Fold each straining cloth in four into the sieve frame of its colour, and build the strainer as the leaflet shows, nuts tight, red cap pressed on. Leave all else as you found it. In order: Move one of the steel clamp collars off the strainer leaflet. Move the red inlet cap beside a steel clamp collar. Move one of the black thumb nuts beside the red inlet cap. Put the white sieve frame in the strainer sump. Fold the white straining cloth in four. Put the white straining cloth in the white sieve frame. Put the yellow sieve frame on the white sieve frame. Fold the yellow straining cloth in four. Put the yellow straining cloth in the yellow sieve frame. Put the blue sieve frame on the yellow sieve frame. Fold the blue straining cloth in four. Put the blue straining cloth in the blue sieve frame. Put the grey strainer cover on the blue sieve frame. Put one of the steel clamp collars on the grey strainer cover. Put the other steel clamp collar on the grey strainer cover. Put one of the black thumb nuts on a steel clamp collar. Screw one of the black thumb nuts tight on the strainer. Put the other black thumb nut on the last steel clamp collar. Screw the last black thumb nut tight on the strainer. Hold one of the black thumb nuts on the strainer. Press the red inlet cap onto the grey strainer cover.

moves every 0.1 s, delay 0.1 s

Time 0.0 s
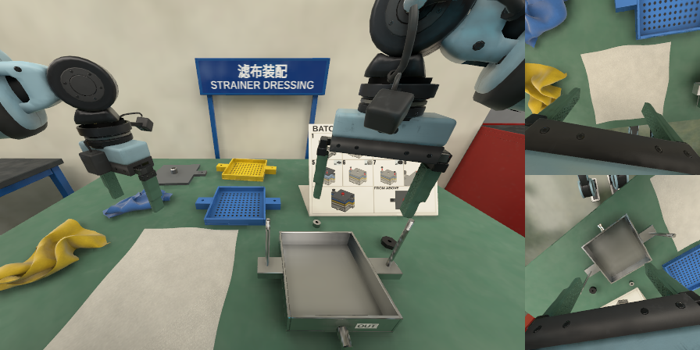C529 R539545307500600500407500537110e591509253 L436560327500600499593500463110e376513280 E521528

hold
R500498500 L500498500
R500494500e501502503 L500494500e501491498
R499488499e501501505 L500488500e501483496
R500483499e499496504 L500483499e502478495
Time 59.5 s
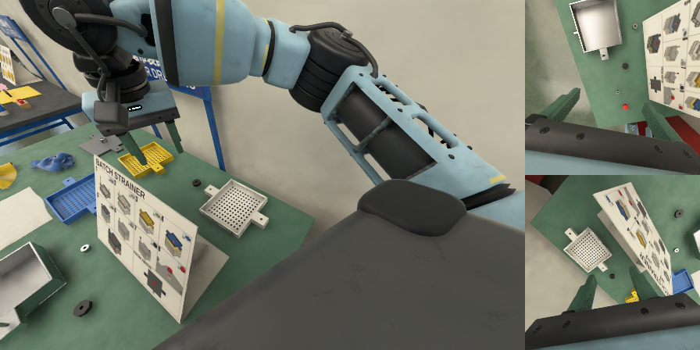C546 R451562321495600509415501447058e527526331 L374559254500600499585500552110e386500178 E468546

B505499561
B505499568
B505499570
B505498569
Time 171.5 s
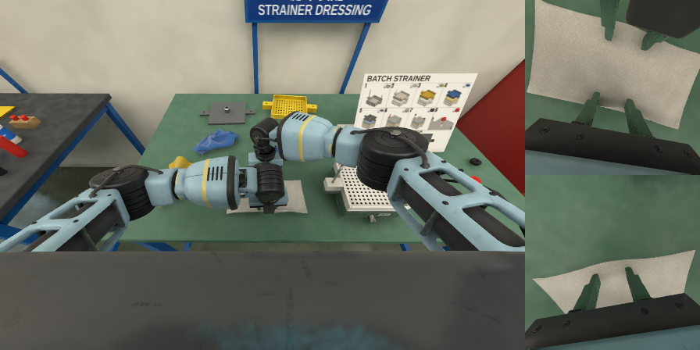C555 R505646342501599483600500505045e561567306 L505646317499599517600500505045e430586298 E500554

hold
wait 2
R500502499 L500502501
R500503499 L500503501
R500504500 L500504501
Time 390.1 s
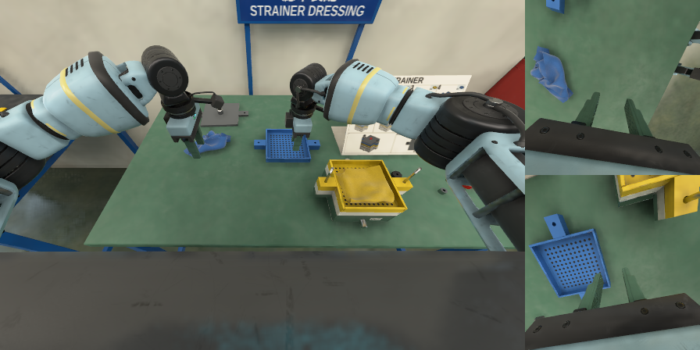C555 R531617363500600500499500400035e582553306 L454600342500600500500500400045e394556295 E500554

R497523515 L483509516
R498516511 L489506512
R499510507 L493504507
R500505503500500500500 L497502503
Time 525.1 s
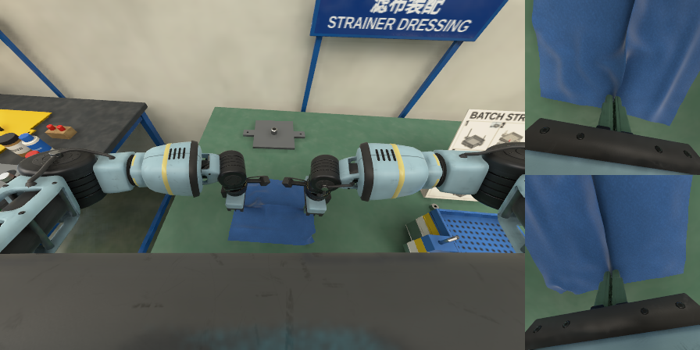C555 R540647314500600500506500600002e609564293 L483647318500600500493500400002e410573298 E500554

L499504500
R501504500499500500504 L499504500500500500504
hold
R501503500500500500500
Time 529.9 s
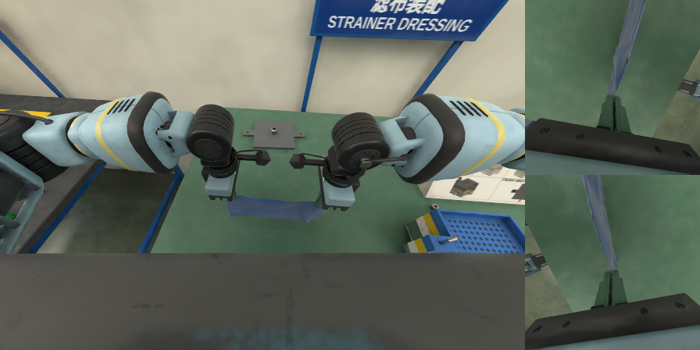C555 R539610302500600499509501600002e615547291 L481610307500600499490499400002e404556300 E500554

R501514506498500500500 L500513505497500501500
R501513510497500500500 L501513510497500501500
R501512514497500500500 L502512513497500500500
R501511515496500500500 L502511515497500500500
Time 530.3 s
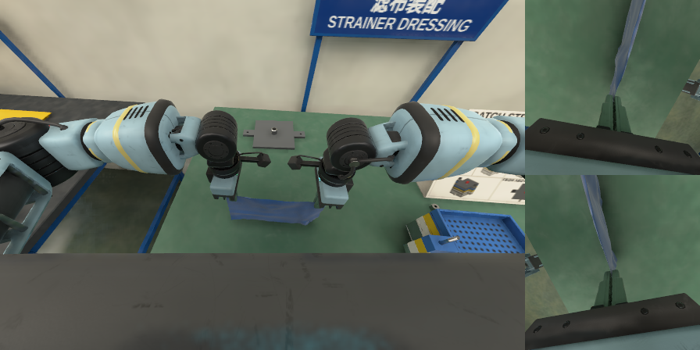C555 R540616306500600495509505599002e614550292 L482616311499600495491495401002e406559300 E500554

R501510515496500501500 L501510516497500500500
R502510516497500501500e497502502 L501510516496500500500
R502511516497501500500 L501511515496500500500
R501511515496501500500 L501512515496500500500
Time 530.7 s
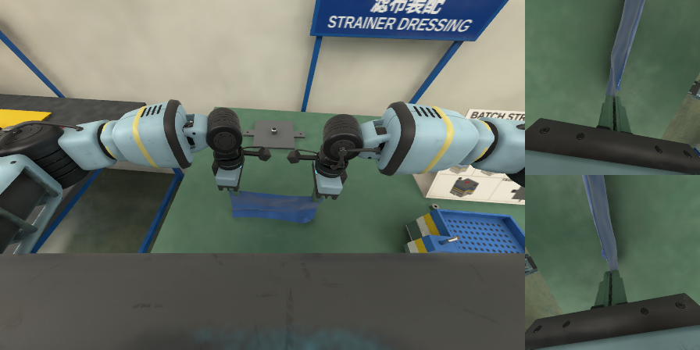C555 R540620313499599489509511599002e612552293 L482620318499599489490489401002e409561301 E500554

R501513514496500500500 L501512515497500501500
R501512515496500501500 L502512514497500501500e511502503
R502512514496500501500 L502513514496500500500
R502512514497500500500 L501513514496500500500
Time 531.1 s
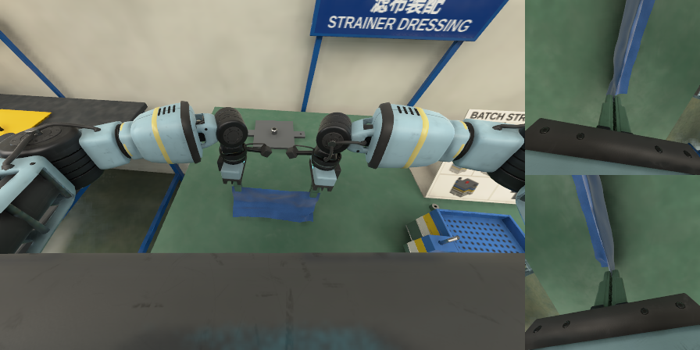C555 R541626319498598482509518598002e609555295 L483626324498599483491483402002e414563302 E500554

R501513514497500500500 L501513514496500500500
R501512514496500500500 L501511515497500500500
R501512515496500500500 L501512514497500500500
R501512515497500501500 L502512514497500501500
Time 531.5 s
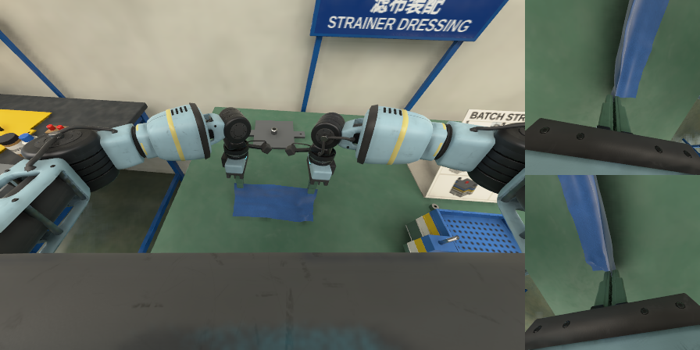C555 R542631324498597477509523597002e606558296 L483631330498598478491478403002e418566303 E500554

R501512514497500501500 L501512514496500501500
R502512514497500500500 L501512515496500500500
R501512515496500500500 L502512515497500500500
R501512515496500500500 L502512514497500500500
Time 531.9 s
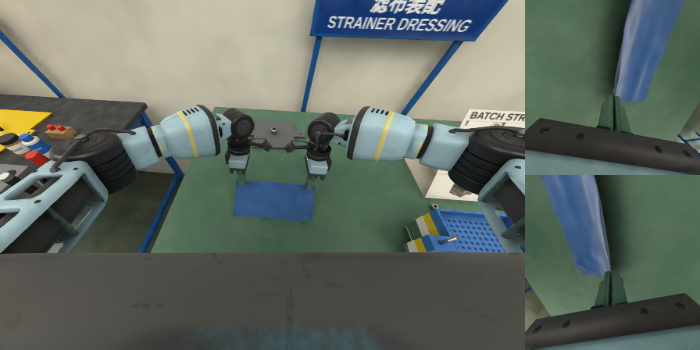C555 R542636331498596472509528596002e601561298 L484636336498596472491472404002e425568304 E500554

R501512515497500500500 L501512514497500501500
R501511514497500500500 L501512514497500501500
R502510512497500500500 L501511513497500500500
R501508510498500500500 L501509510498500500500
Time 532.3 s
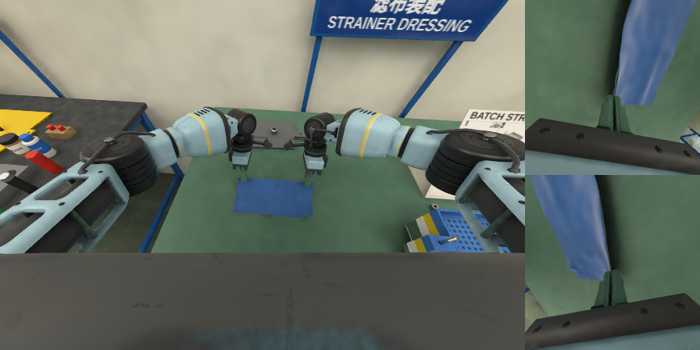C555 R543641337497594467509533594002e594565301 L484641342497594467491467406002e435571304 E500554

R500506508499500500500 L501506507499500500500
R500504505499500500500 L500503504
L500501502
L500501501500500501500
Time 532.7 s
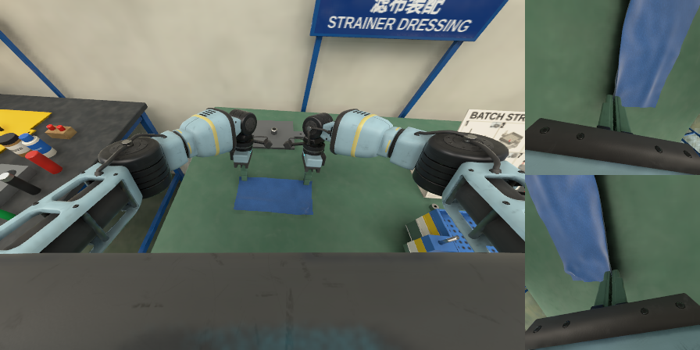C555 R543643340497594465509535593002e589567302 L485643345497594465491465407002e442572304 E500554

L500500500
hold
hold
R500500500500500500514 L500500500499500500514
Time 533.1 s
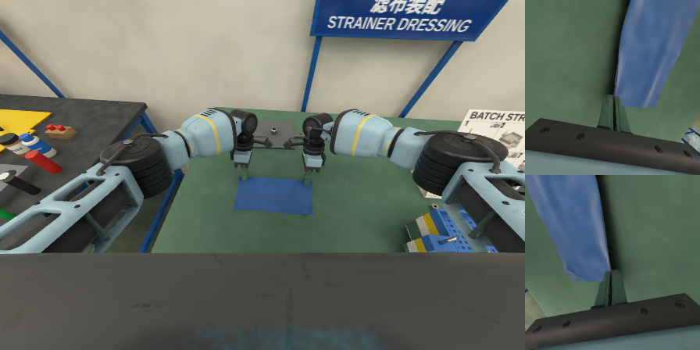C555 R543643340497594465509535593002e589567302 L485643345497594465491465407002e443572304 E500554

hold
hold
hold
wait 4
R500499503501500500500 L500499503502500499500
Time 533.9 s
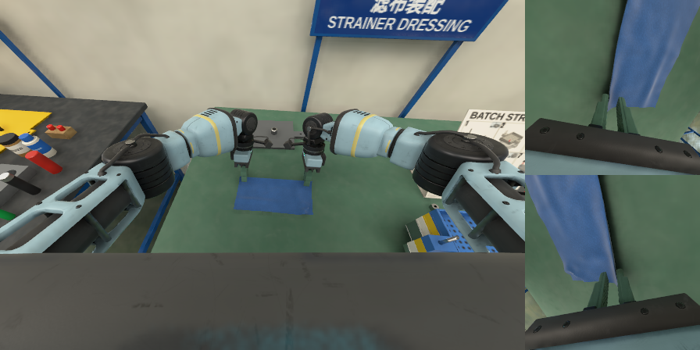C555 R543643340497594465509535593016e589567302 L485643345497593465491464407016e443572304 E500554

R501498507503500500500 L500498507504500499500
R501496511506500500500 L500496511505500500500
R501494513507500500500 L501494513507499500500
R501489512508500499500 L502489512509500499500
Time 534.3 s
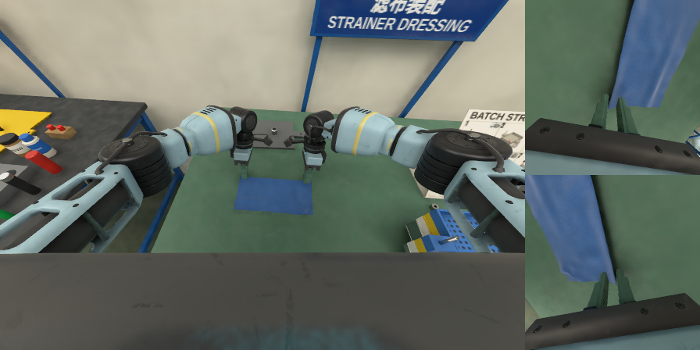C555 R543642344497596472509528595016e590565302 L485642349497596472491472404016e442570304 E500554

R501485509509500499500 L501485509509500499500
R500484505508500499500 L500484506508500499500e483488503
R500487503506500500500 L500487504506500499500e486489503
R500491503505500500500 L500490503504500500500
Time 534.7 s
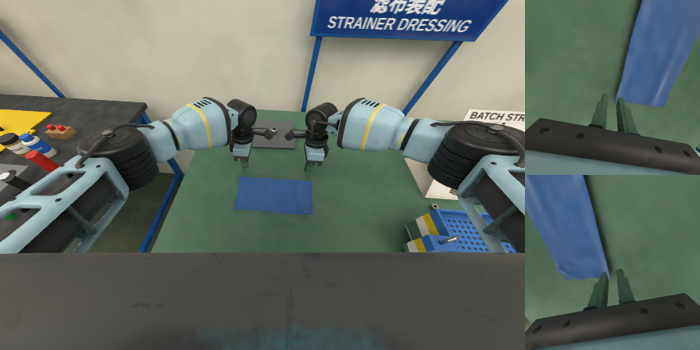C555 R544636347498599483509517598016e594561301 L485636352499599484491484402016e435566306 E500554

R501494502 L500495501503500500500
R501496501501500500500
hold
L501500500
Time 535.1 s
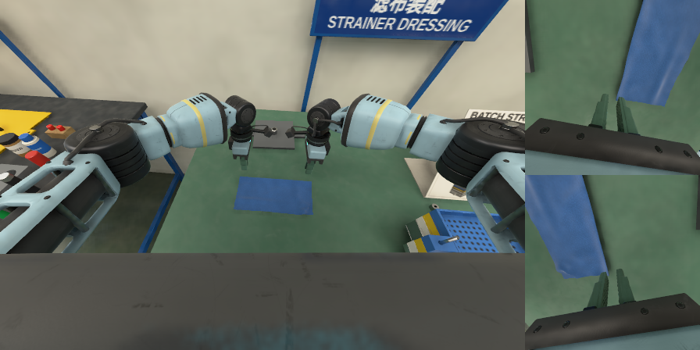C555 R544634347499599486509514599016e596560301 L485634352499599486491486401016e433565306 E500554

hold
R500500500500500500529 L500500500500499500529
R499499500500502499500 L500499497500497500500
R498499500500505499500 L500498493501495500500
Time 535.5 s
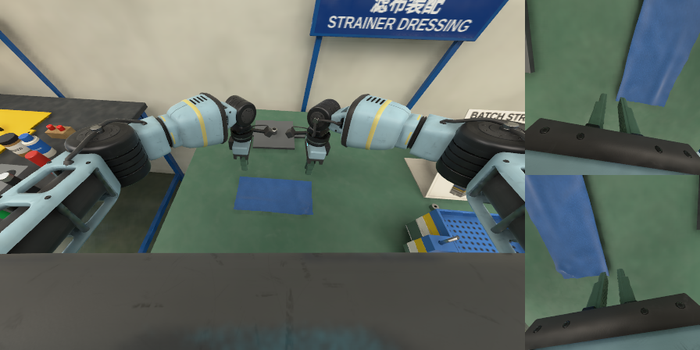C555 R544634347499599486509514598025e595560301 L485634352499599486492486401028e433565306 E500554

R497498500500509499500 L500496489502492500500
R497498500500511498500 L500495486502489501500
R496497500500513498500 L501494483503486501500
R496496500500516498500 L501494481503484500500
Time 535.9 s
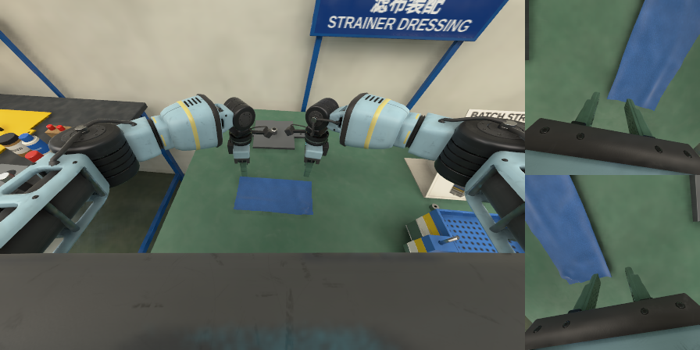C555 R542633347499599486526514596045e594559301 L486632346500600490509490401045e426564305 E500554

R496496500499517498500 L500494479503484500500
R496496500499516498500e496494502 L500494479503484501500
R496496500500516497500e496494502 L501494479503483501500
R495496500500516497500e497496502 L502493480503483500500
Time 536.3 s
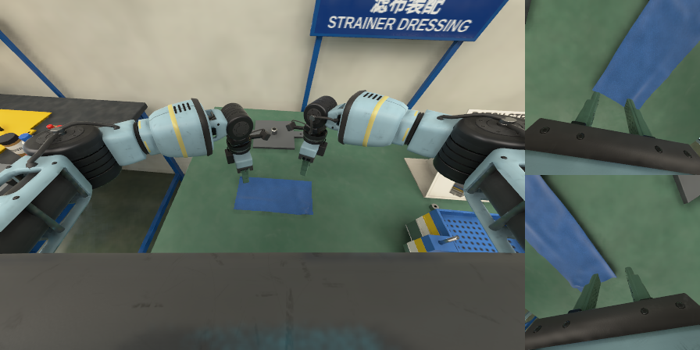C555 R540631348499599486550513586045e593557302 L486629337501600496533496406045e418564303 E500554

R495498499499516498500 L502495481502484500500e490497499
R495497499499516498500 L503496483502484500500e494496499
R494496500500516497500 L505498485503483500500
R493499499499516497500 L508500486503483499500
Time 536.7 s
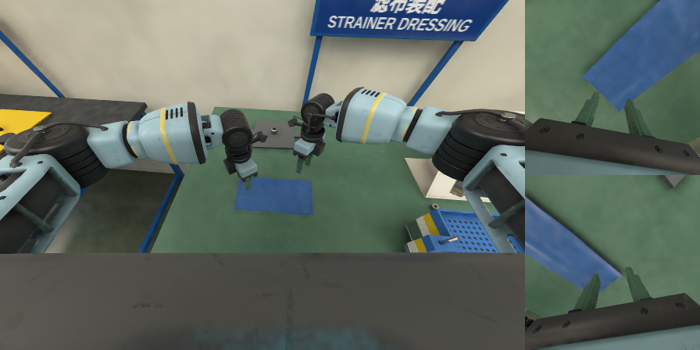C555 R538630347499599485567512573045e592557303 L487627330501600500553499415045e415563303 E500554

R492501498499516498500 L510502488503484498500
R490501498499516498500 L511503490504484498500
R489502498498516497500 L512504490504484498500
R488503497498516497500 L513505491504484497500
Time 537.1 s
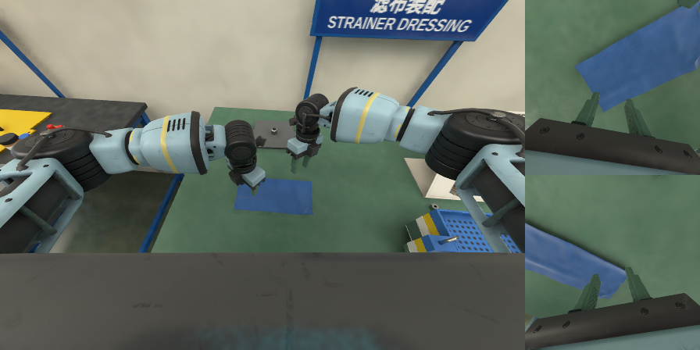C555 R534630347499599483583510554045e589557304 L491628325503600506572502431045e415565302 E500554

R487503497498516497500 L513505492503484497500
R487504497498516497500 L513505492503484497500
R487504497498515497500 L513505492504484498500
R487504496498515497500 L513506492504484498500e510506501
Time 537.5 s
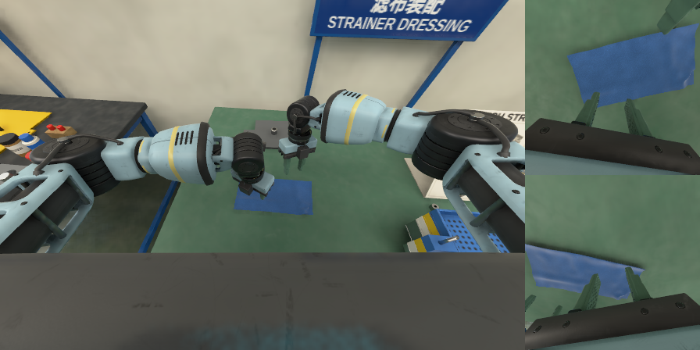C555 R528632345499598480595507529045e583558305 L498631321504599514588503453045e419570302 E500554

R487504496497516497500 L512505492504484497500
R487504497497516497500 L512504492504484497500
R486504497498516497500 L512505492504484498500
R486505497498515497500 L513506493504485498500
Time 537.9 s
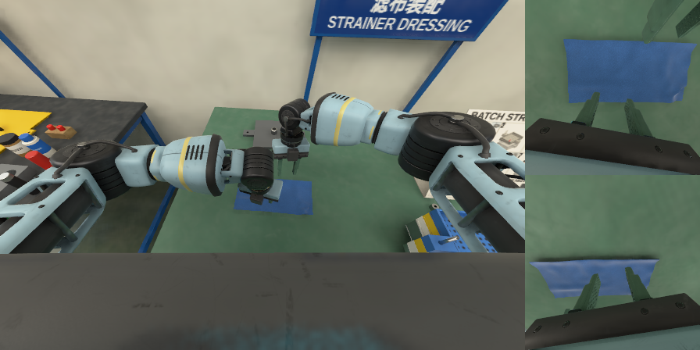C555 R522633344499597477600503505045e578560306 L503633317504598521597501476045e424573302 E500554

R486509496499512498500 L514510496503487498500
R486513495499509499500 L514514498502491498500
R487516494499505499500 L513516502501495499500
R488516495 L511517504
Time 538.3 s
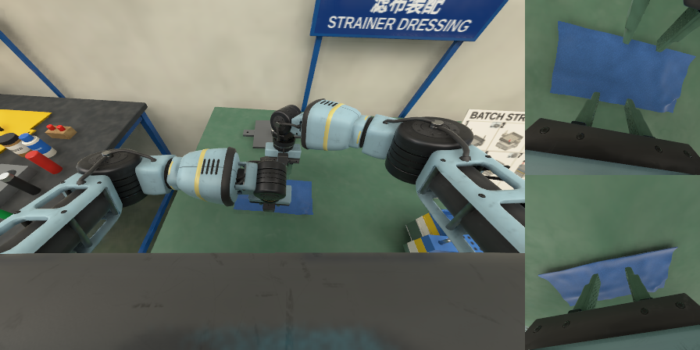C555 R517638342498597475600500491045e574562306 L508638316503597524599500490045e429577302 E500554

R491513496 L508513504
R495508498 L505508502e506500501
R498504498 L503504501
hold
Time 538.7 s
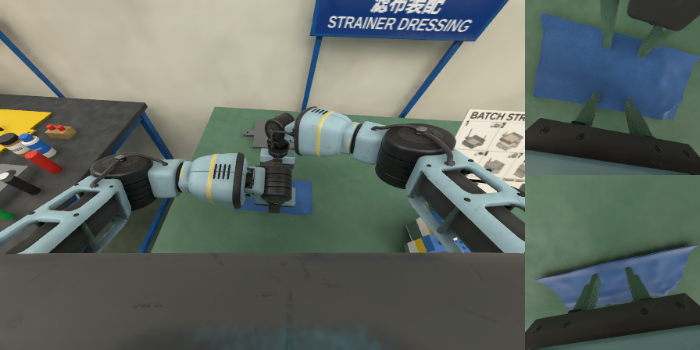C555 R514642340498597475600500491045e570566306 L512642318503597525600500491045e434579301 E500554

R500500500
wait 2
R500501500
R500502500 L500501500
R500503500 L499503501
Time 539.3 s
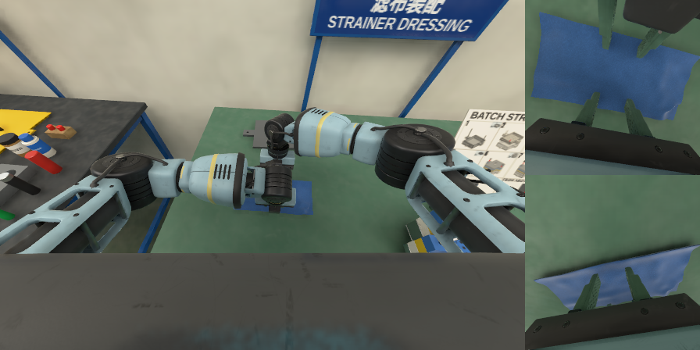C555 R514643340498597475600500491045e570566306 L511643318503597525600500491045e433579301 E500554

R500504499 L499504501
R500504499 L499504500
R499503499501500500500 L500504500500499501500
R499503500 L500503501
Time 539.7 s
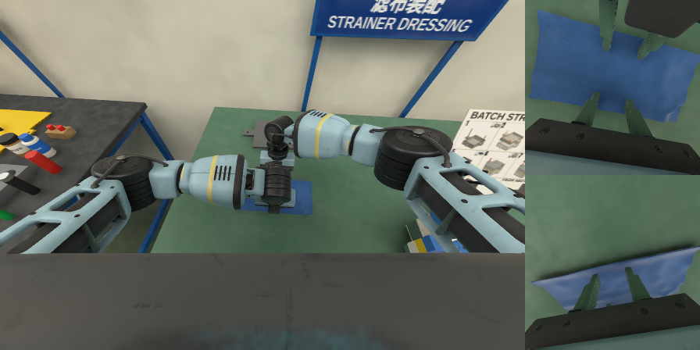C555 R514644340498597475600500491045e570567305 L511644318502597524600500491045e434580301 E500554

L500502500
R500501500
hold
hold
hold
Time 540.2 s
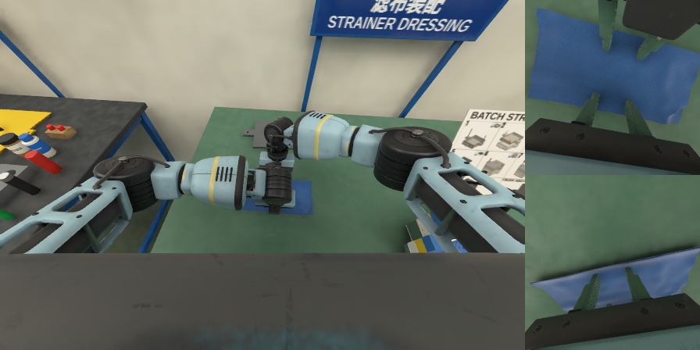C555 R513645340498597476600500491045e570567305 L511645318502597524600500491045e434580301 E500554

R500501500 L500501501
R500503499 L500503501
R500504499 L500504501
R500503499 L500503501
R500504499 L500504501
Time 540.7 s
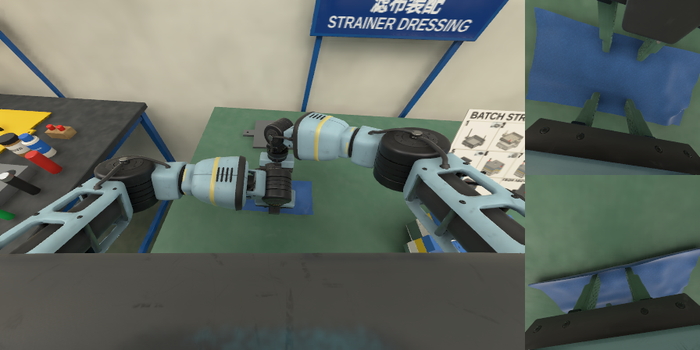C555 R513646340498597476600500491045e570567305 L511646318502597525600501491045e434581300 E500554

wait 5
R500503499 L500503501
hold
hold
R500503500499500500493 L500503501500500500493
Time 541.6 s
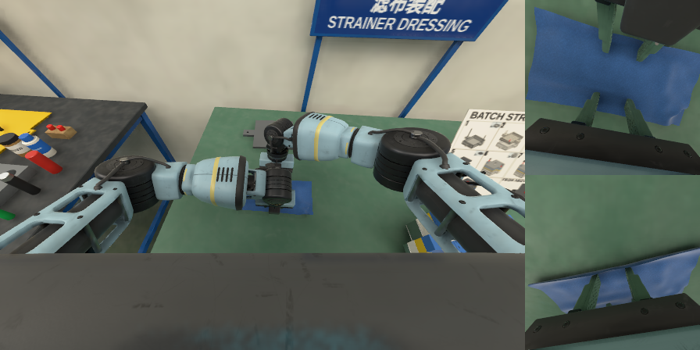C555 R513646340498597476600500491045e570567305 L511646318502597524600501491045e434581301 E500554

hold
R500503499500500500493 L499503500500500500493
R501503499500500500493 L499503500
L500504501500500500493
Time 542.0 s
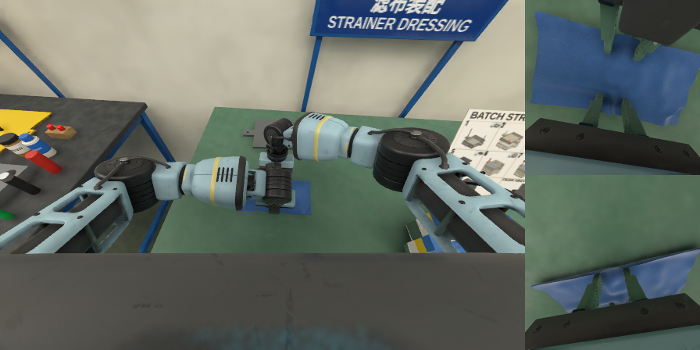C555 R513646339498597476600500491031e570567305 L511646318502597525600501491032e434581301 E500554

R501503500500500500493
L499504500500500500493
R501504500500500500493
L499504500500500500493
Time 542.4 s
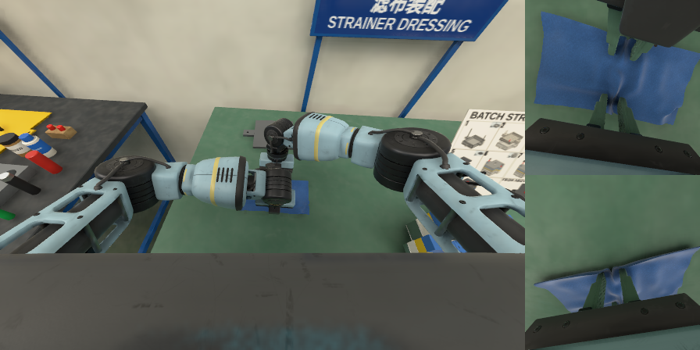C555 R513646339498597476600500491019e570567305 L511646319502597525600500491019e434581301 E500554

R501504500499500500493
L500504500499500500495
R500503500500500500495
L500504500500500500497
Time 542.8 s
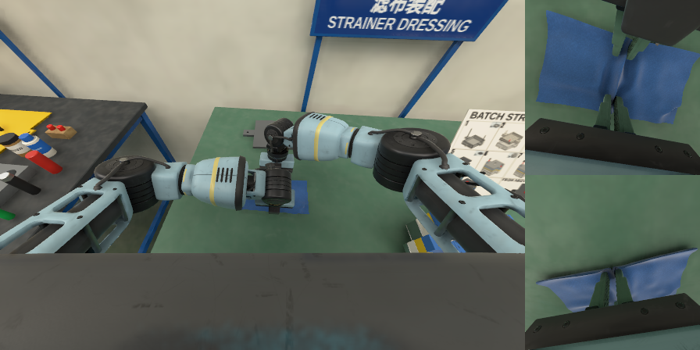C555 R513646339498597476600500491006e570568305 L511646319502597525600500491008e434581301 E500554

R501504500500500500497 L500504500500500500500
L500504500499500500497
R500503500
hold
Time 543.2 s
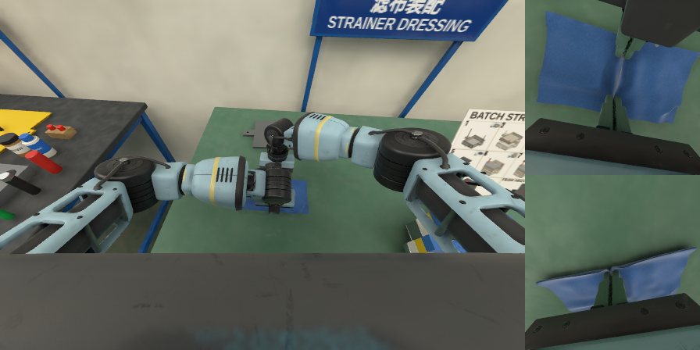C555 R513646339498597476600500491003e570567305 L511646319502597525600500491002e434581301 E500554

R500504500500500500497 L500504500500500500500
hold
hold
R501503500
hold
R500504500
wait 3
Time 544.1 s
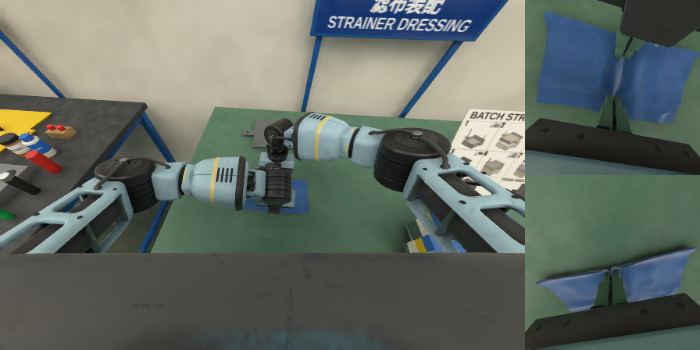C555 R513646339498597476600500491002e570567305 L511646319502597525600500491002e434581301 E500554

hold
hold
R500503500
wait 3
R500500500 L500500500
R501495500 L500495500
R501487500 L500487500
R500481500 L500481499
R500478499 L499478499
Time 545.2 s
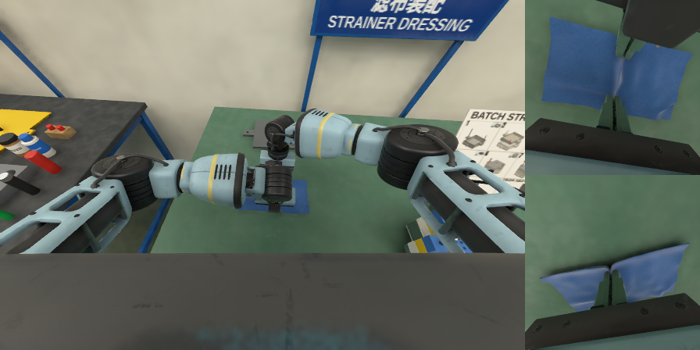C555 R513641339497597476600500491002e572565306 L511641318502597525600500491002e433579301 E500554

R500476500 L500476500
R500474500 L500474500
R500474500 L500474499e500484505
R500474500 L500474500
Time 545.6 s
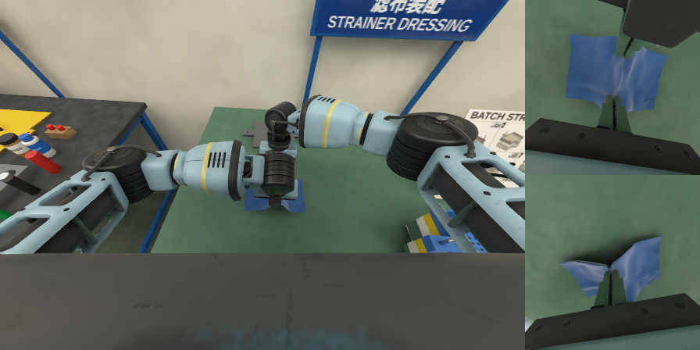C555 R514630339497597476600500491002e574559306 L511630318502597525600500491002e433573303 E500554

R500474500 L500474500
R500474499 L500474500
R500473500 L500474500
R500474500 L500474500
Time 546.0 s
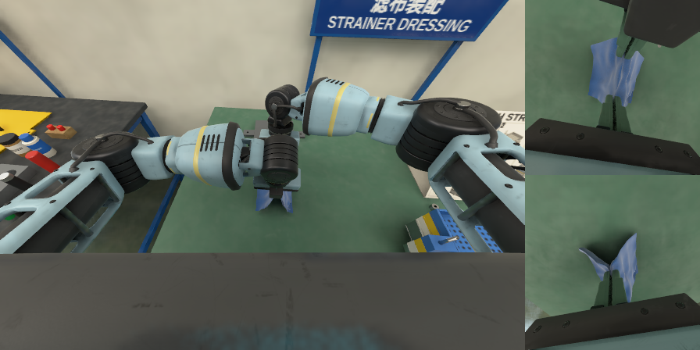C555 R513618339497597476600500491002e576553307 L511618319502597525600500491002e433568305 E500554

R500475500 L500475500
R500478500 L500478500
R500482500 L501482499
R500488500 L500487500e501490502
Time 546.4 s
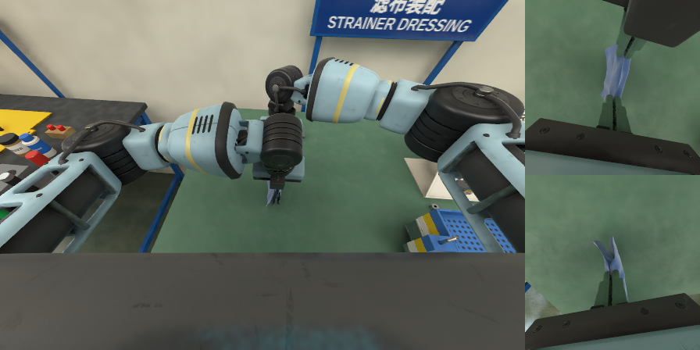C555 R513609339497597476600500491002e577549307 L511609319502597525600500491002e433564306 E500554

R500492500 L500492500
L500497500
hold
R500500500
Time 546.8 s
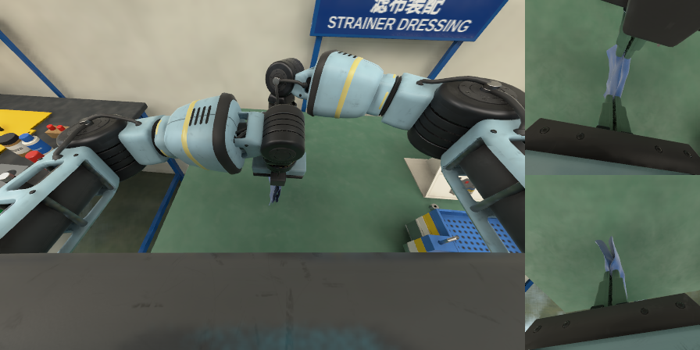C555 R513606339497597476600500491002e577547307 L511606319502597525600500491002e433561306 E500554

hold
hold
hold
hold
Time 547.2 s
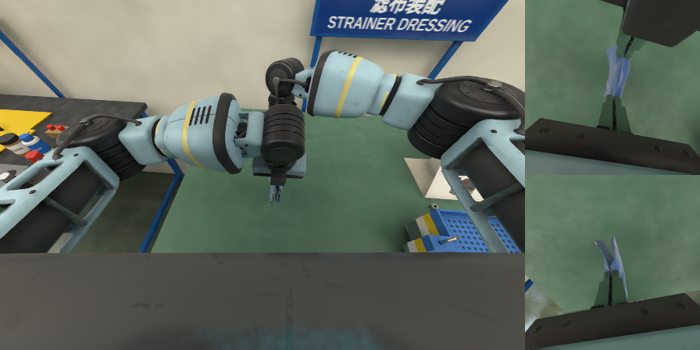C555 R513606339497597476600500491002e577547307 L511606319502597525600500491002e433561306 E500554

hold
hold
hold
hold
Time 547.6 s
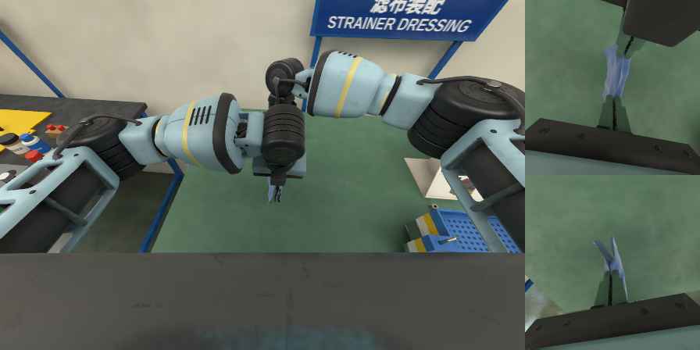C555 R513606339497597476600500491002e577547307 L511606319502597525600500491002e433561306 E500554

hold
hold
hold
hold
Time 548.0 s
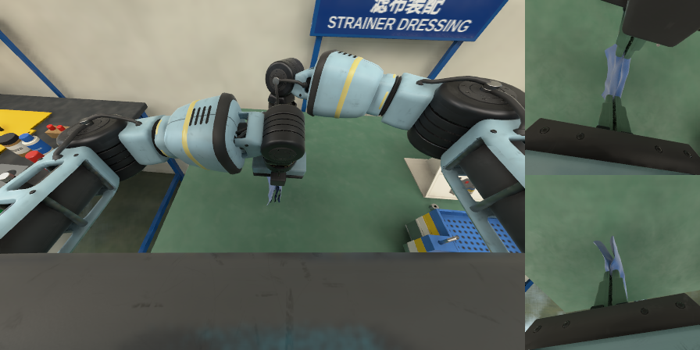C555 R513606339497597476600500491002e577547307 L511606319502597525600500491002e433561306 E500554

hold
hold
hold
hold
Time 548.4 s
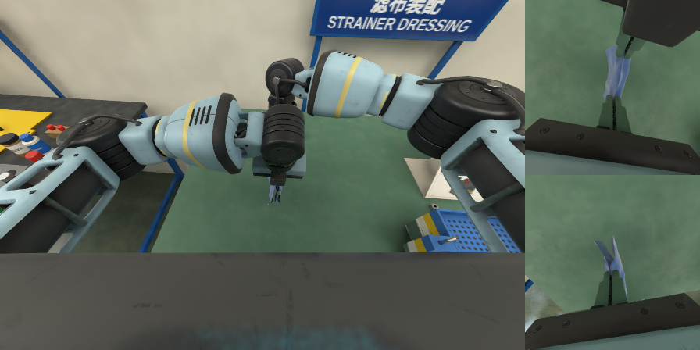C555 R513606339497597476600500491002e577547307 L511606319502597525600500491002e433561306 E500554

hold
hold
hold
hold
R500497500500502500500 L499497501500502500500
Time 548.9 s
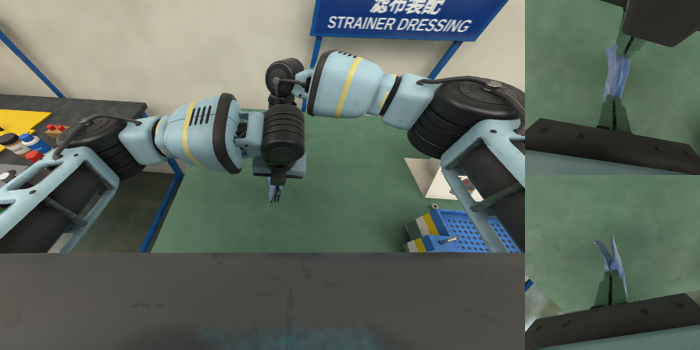C555 R513606339497597476600500491002e577547307 L511606319502597525600500491002e433561306 E500554

R501494501500505500500 L497494503500505500500
R501490502500508500500 L496490504500508500500
R501488502500510500500 L495487505500510500500
R501484502500512500500 L493484507500512500500
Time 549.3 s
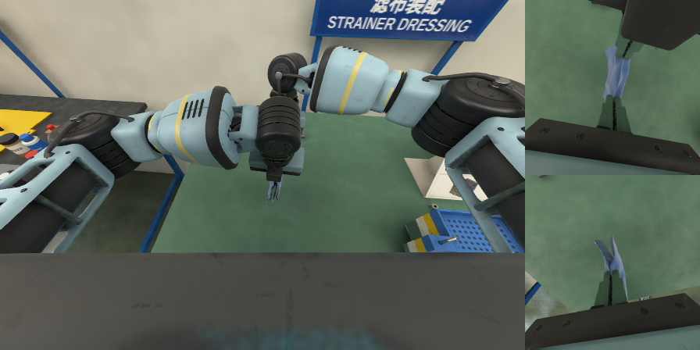C555 R514603340495597476598500482002e578546307 L510603320504597525598500482002e432560306 E500554

R501482503500513500500 L492482508500513500500
R501481503499514500500 L492481508500514500500
R501482503499514500500 L492482507500514500500
R501481504500514500500 L492482508500514500500
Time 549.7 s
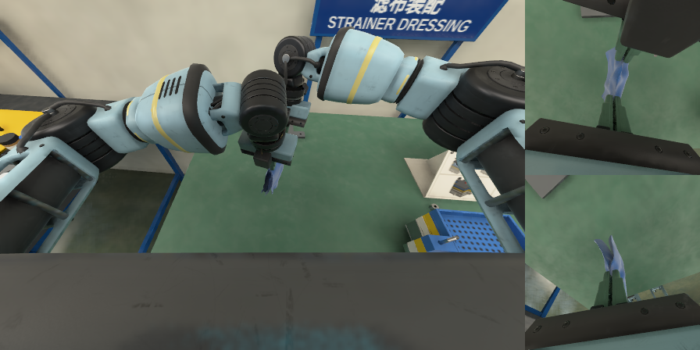C555 R514594341490597477592500460002e580541306 L506594324510597523592500460002e425555306 E500554

R501481503500514500500 L492481508500514500500
R501481503500514500500 L492481508500514500500
R501482503500514500500 L492481508500514500500
R500482503500515500500 L492482508500514500500
